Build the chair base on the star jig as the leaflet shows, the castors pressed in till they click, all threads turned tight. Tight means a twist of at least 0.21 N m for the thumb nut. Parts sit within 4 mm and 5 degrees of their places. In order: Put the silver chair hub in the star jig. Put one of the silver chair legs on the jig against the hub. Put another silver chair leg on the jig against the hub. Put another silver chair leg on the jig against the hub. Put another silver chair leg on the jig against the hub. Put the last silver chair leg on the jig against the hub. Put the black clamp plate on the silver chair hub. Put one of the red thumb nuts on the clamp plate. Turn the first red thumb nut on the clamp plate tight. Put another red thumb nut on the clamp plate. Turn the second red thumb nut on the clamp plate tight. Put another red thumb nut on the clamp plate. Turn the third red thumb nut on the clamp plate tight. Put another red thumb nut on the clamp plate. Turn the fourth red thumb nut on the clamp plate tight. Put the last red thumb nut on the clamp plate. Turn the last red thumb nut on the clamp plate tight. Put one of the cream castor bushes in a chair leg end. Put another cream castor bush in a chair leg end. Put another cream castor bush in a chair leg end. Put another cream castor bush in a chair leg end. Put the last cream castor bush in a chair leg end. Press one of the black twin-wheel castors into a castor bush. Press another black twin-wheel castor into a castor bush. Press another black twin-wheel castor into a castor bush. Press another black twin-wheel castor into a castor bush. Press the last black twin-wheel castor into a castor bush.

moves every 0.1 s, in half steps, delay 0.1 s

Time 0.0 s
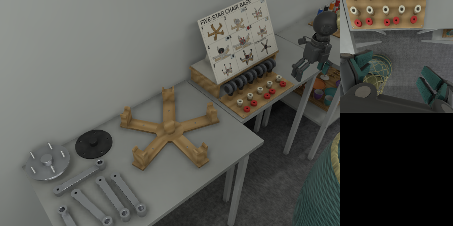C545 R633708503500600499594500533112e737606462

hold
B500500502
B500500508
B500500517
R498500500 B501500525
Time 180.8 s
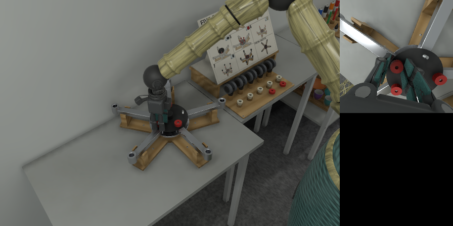C545 R481731465501600500505500600037e581609483

R500500498500388500500
R500502502498388500500
R500500500498390500500e512550550
R500500498500390500500
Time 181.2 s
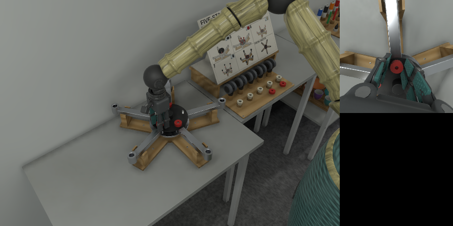C545 R481731465501600500428501570037e584619495

R500500500500390500500e509546539
R500500500500392500500
R500500500500394500500e506544533
R500500498500394500500
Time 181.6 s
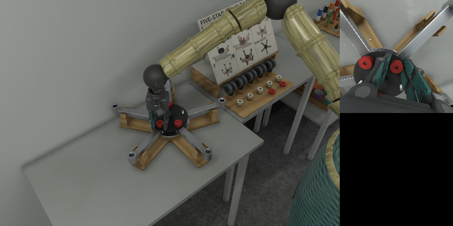C545 R481731465501600500400501504037e586626501

R500500498500394500500
R500500500500410500500e504532521
R500500498500436500500
R500500500500464500480
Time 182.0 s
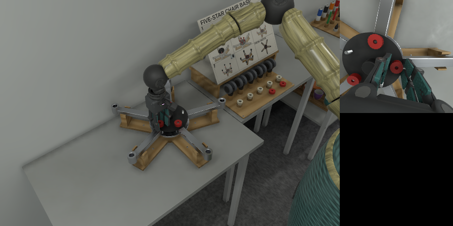C545 R481730465501600500425501434037e587634506

hold
hold
hold
R500500500500518500500
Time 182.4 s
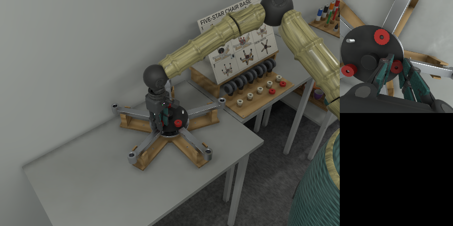C545 R481730465501600500436500423025e587635507

R500500500500548500500e499490494
R500500500500576500500
R500500500500592500500
R500502498500602500500e497464475
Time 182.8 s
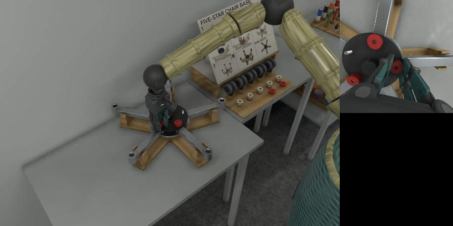C545 R481730465501600500415501448025e586633505

R500502498500608500500
R500502498500608500500e493462471
R500502498500608500500
R500502498500608500500e492458463
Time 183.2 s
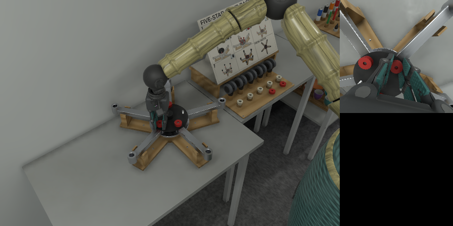C545 R481731465501600500403501524024e585624499

R500502498500608500500
R500502498500610500500e489456454
R500502498500610500500
R500502498500608500500e484456448
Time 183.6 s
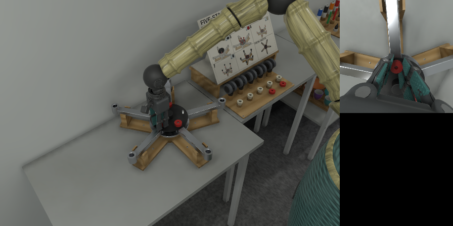C545 R481731465500600500453501588024e583615490

R500502498500608500500
R500502498500610500500e481458437
R500502498500608498500
R500502496500608498500e478462431
